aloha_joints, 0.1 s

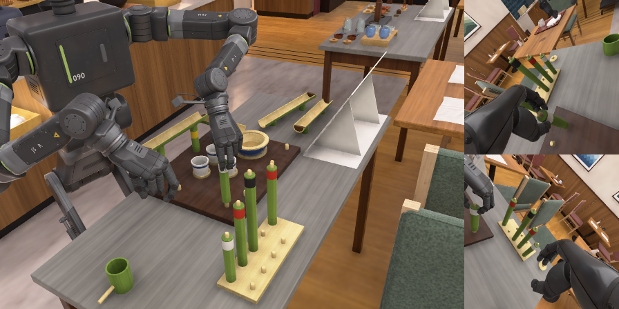R joints 60 29 -41 91 58 -82 2, 561 -130 269, 0 0 -100, 78 63 0, 37, tips 15 21 125, 24 73 126, 6 73 125, -10 40 66, -21 39 60. L joints 85 48 -101 112 49 -53 56, 478 134 176, 0 0 -100, -92 40 0, 18, tips 15 -28 124, 24 -62 125, 6 -61 125, -10 -42 56, -22 -42 51. Torso joints 327. Base. Camera 1198 -459 801, -63 55 -54, 69 72 -6
[1.486, 0.833, -1.759, 1.963, 0.863, -0.917, 0.981, 0.19, 0.015, -0.028, 0.124, 0.024, -0.062, 0.125, 0.006, -0.061, 0.125, -0.010, -0.042, 0.056, -0.022, -0.042, 0.051, 1.043, 0.512, -0.716, 1.582, 1.005, -1.428, 0.035, 0.39, 0.015, 0.021, 0.125, 0.024, 0.073, 0.126, 0.006, 0.073, 0.125, -0.010, 0.040, 0.066, -0.021, 0.039, 0.060, 0.327, 0.000, 0.000, 0.000]

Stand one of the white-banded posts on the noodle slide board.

[1.470, 0.831, -1.761, 1.959, 0.844, -0.910, 0.988, 0.04, 0.016, -0.042, 0.120, 0.023, -0.054, 0.123, 0.006, -0.054, 0.122, -0.010, -0.042, 0.056, -0.022, -0.042, 0.050, 1.043, 0.512, -0.716, 1.583, 1.005, -1.428, 0.035, 0.39, 0.015, 0.020, 0.125, 0.024, 0.073, 0.126, 0.006, 0.073, 0.125, -0.010, 0.040, 0.066, -0.021, 0.039, 0.060, 0.327, 0.000, 0.000, 0.000]
